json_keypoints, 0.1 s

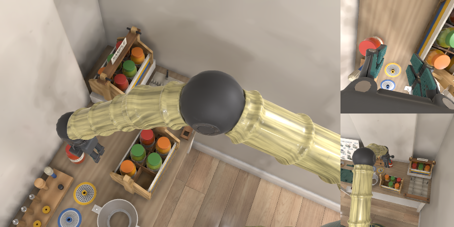R 875 -45 935, 0 -5 -100, -100 -5 1, 58. Camera 497 171 2003, 17 -40 -90, -89 -46 4
{"arm": {"points": [875.0, -39.3, 1054.7, 913.6, -43.0, 934.6, 835.6, -46.6, 935.0]}}

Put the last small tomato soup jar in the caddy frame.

{"arm": {"points": [927.4, -35.1, 1048.5, 966.5, -37.1, 928.5, 888.5, -36.6, 928.4]}}
